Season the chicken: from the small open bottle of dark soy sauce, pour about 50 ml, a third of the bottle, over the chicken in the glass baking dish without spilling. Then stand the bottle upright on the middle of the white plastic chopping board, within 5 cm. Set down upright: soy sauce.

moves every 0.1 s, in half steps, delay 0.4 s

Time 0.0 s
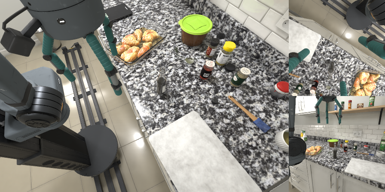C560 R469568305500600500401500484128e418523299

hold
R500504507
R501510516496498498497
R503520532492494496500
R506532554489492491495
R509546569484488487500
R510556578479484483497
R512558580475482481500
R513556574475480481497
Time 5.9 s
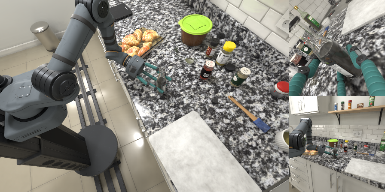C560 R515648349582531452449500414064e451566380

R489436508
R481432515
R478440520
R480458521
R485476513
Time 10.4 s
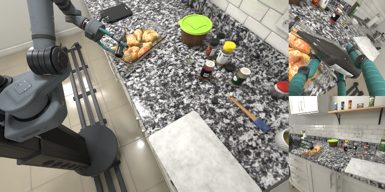C560 R465631398582539457528409471064e403549403

hold
hold
hold
hold
R499498496490500502500
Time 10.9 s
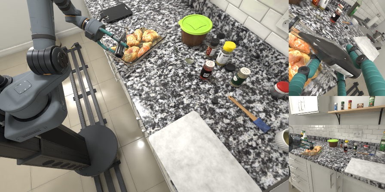C560 R465631398582539457528409471064e403549403

R498496494479500505500
R498492494478500503500
R499492496482500503500
R504494499488500501500
R511496502
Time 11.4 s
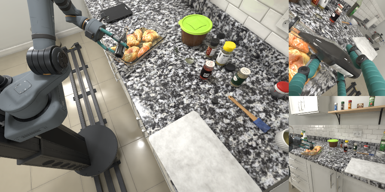C560 R465631397581537454530407478064e403550404

R513498505498498501500
R516498506
R517496507498500501500
R519498506
R520498508499500498500
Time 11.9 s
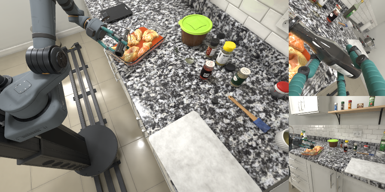C560 R467630397580534451532406488064e405552406

R522498507
R522498507497500500500
R523498508
R524496510
R524496510498498501500
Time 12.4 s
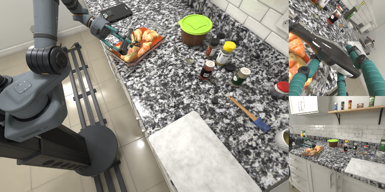C560 R472629399580533450532406489064e408553406

R524498510
R526498509
R525498507
R523498508497500500500
R521498510
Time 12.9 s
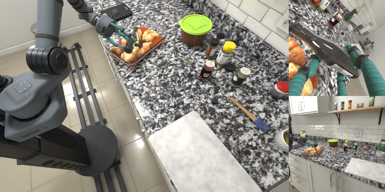C560 R479629401580533450533406491064e413555407

R521498510
R521496510500498500500
R519496506498498501500
R518498505
R516500506
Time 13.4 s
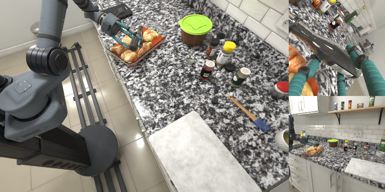C560 R485628403580532449533406492064e417557407

R516504509506500498500
R513508508514500495500
R507512507525500494500
R504512509534500493500
R501508512537500494500
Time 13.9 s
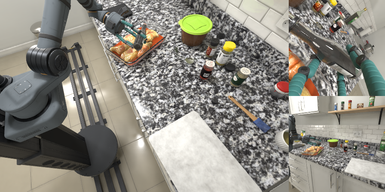C560 R490629405580533450533406492064e420558407

R502506513537500494500
R503504518538500491500
R505502518538500491500
R509494516537500494500
R511490509537500494500
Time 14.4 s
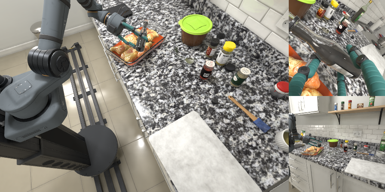C560 R492632409583541462526412461064e420554403

R518486502536500492500
R525486494536500492500
R531488488537500494500e523482452
R536488482539500493500
R542486476538500491500
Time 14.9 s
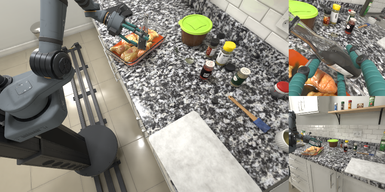C560 R494630411586544476520427435064e421549396

R543486475536500492500
R545486474536500492500
R547488470538502491500
R546488465539500493500
R545488466537500494500
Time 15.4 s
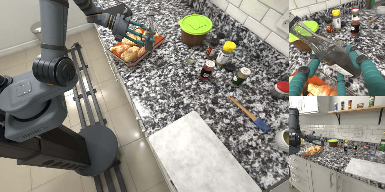C560 R506626406590543494515456412064e428545383

R542488466536500492500
R539490468535500490500
R523492481523500494500
R507496493
hold
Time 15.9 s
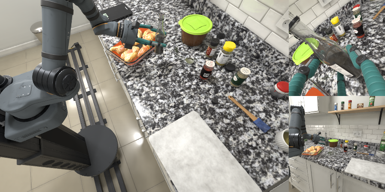C560 R517624397593536506512485402063e437544370

hold
R500500500
hold
hold
hold
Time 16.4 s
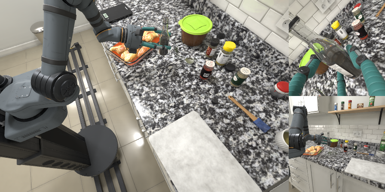C560 R520623395594533509512494401063e440544367

hold
hold
hold
hold
hold
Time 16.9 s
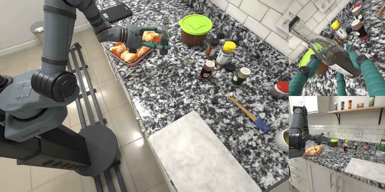C560 R520623395594533509512494401063e440545367

hold
hold
hold
hold
hold
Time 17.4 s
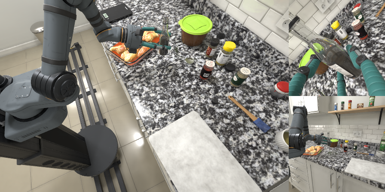C560 R520623395594533509512494401063e440545367

hold
hold
hold
hold
hold
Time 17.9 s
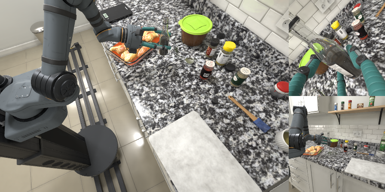C560 R520623395594533509512494401063e440545367

hold
hold
hold
hold
hold
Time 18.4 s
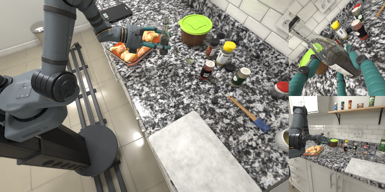C560 R520623395594533509512494401063e440545367

hold
hold
hold
hold
hold
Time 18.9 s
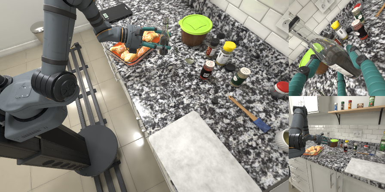C560 R520623395594533509512494401063e440545367

hold
hold
hold
hold
hold
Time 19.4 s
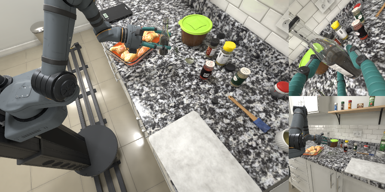C560 R520623395594533509512494401063e440545367

hold
hold
hold
hold
hold
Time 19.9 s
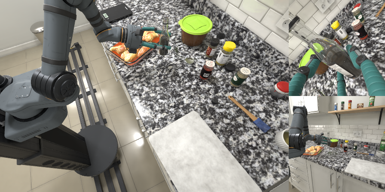C560 R520623395594533509512494401063e440545367

hold
hold
hold
hold
R505500489
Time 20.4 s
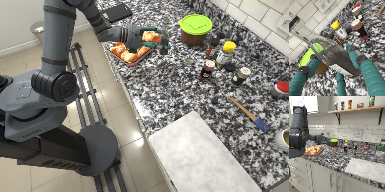C560 R520623395594533509512494401063e440545367

R511500478
R519498457
R525498438500502500500
R532498419500506500500
R535498407500508500500
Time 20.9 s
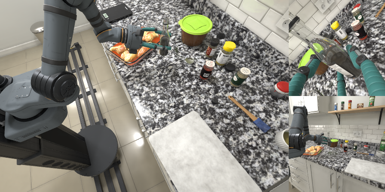C560 R521623392594533509512494401063e441544366

R536498402500510500500
R534498398502514499500
R532498399502516499500
R528500400500518500500
R527500398500522500500e516504453
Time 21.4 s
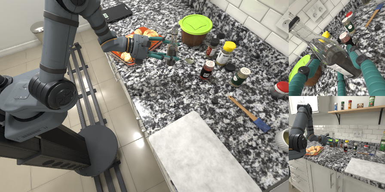C560 R529623371594533504506494400063e447543353

R526498397500524497500
R524500395502524499500
R523502396502526499500
R520502396502530499500
R517502395502532499500
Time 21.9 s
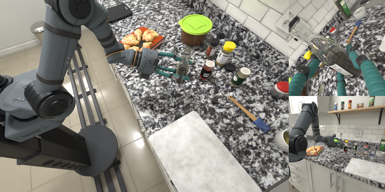C560 R537623343594532487488495401063e453543340

R516502396502532499500
R514504395500534497500
R513508396500536497500
R512510394502536499500
R511514397502534499500
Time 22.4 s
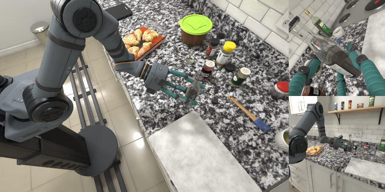C560 R542623314587532462461497408063e460545331

R508516397502534499500
R508524399502528499500
R509532404502520499500
R507544412
R507554427500502500500
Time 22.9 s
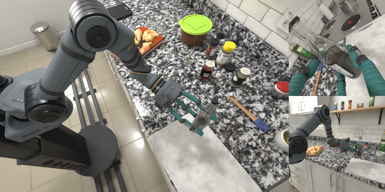C560 R545627285570531436433499426063e469551324

R506554452
R504548478
R501536494
R499524498
R498512501
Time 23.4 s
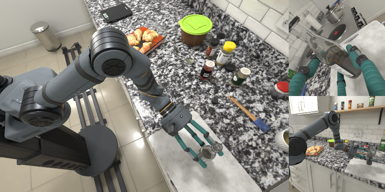C560 R547641263564531430426500433063e477562313

hold
hold
hold
hold
hold
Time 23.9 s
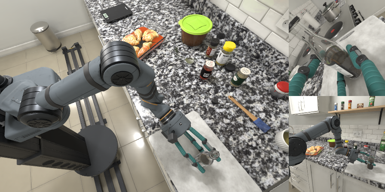C560 R547645263564531430426500432063e480566312

hold
hold
hold
hold
hold
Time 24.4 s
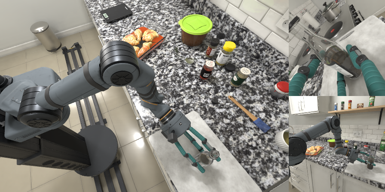C560 R547645263564531430426500432063e480566312

hold
hold
hold
hold
hold
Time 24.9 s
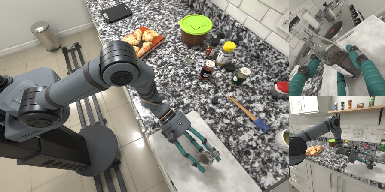C560 R547645263564531430426500432063e480566312

hold
hold
hold
hold
hold
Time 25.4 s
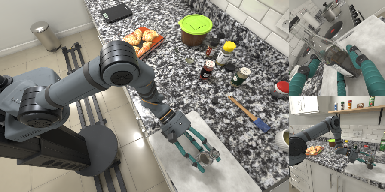C560 R547645263564531430426500432063e480566312

hold
hold
hold
hold
hold
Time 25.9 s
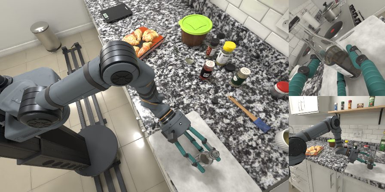C560 R547645263564531430426500432063e480566312

hold
hold
hold
hold
hold
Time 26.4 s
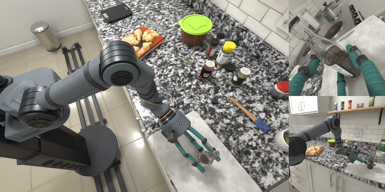C560 R547645263564531430426500432063e480566312

hold
hold
hold
hold
hold
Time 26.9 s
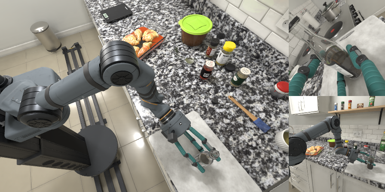C560 R547645263564531430426500432063e480566312

hold
hold
hold
hold
hold
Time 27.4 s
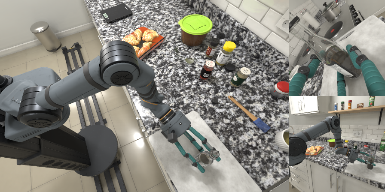C560 R547645263564531430426500432063e480566312

hold
hold
hold
hold
hold
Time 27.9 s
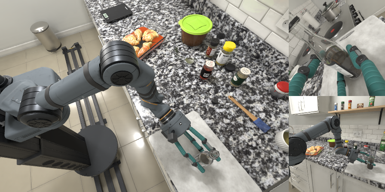C560 R547645263564531430426500432063e480566312

hold
hold
R500500500500500500520
hold
hold
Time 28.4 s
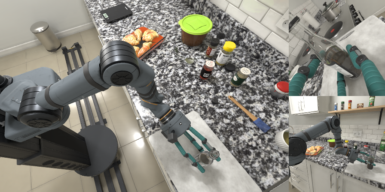C560 R547645263564531430426500432063e480566312

hold
hold
hold
R498500501500500500507
R493496507
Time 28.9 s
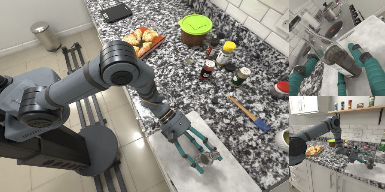C560 R547645263564531430426500432084e480566312

R487486516500500500524
R476476529
R466464538500500500533
R458452544
R456446545
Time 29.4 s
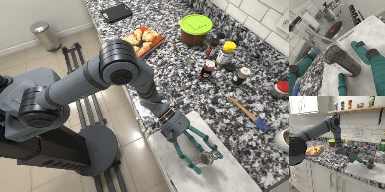C560 R545643265564531430426500432098e479565313

R461448539
R471456528
R481470518
R490484510
R497494502
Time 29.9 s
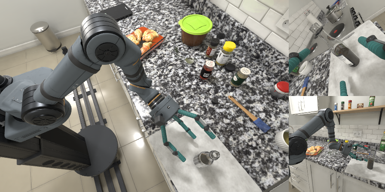C560 R535631276565531431427500432128e470552322

hold
hold
R500500500
hold
hold
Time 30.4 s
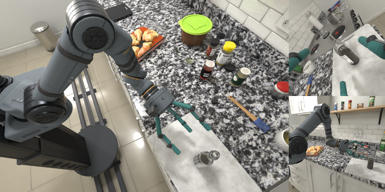C560 R532627279564531430427500432128e466548324

hold
hold
hold
hold
hold
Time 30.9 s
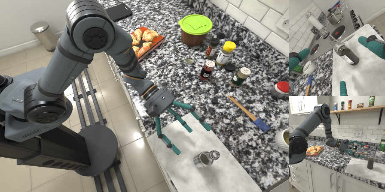C560 R532627279564531430426500432128e466548324

hold
hold
hold
hold
hold
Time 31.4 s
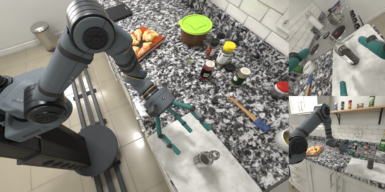C560 R532627279564531430426500432128e466548324

hold
hold
hold
hold
hold
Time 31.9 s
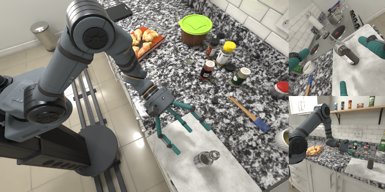C560 R532627279564531430426500432128e466548324

hold
hold
hold
hold
hold
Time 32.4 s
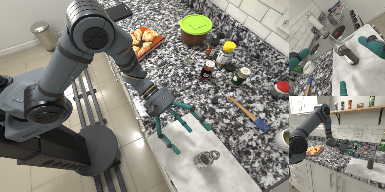C560 R532627279564531430426500432128e466548324

hold
hold
hold
hold
hold
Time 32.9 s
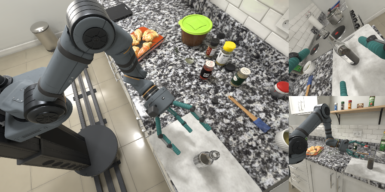C560 R532627279564531430426500432128e466548324

hold
hold
hold
hold
hold
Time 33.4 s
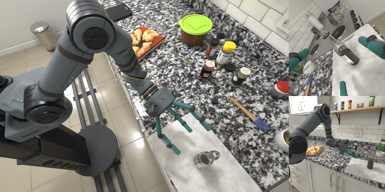C560 R532627279564531430426500432128e466548324

done
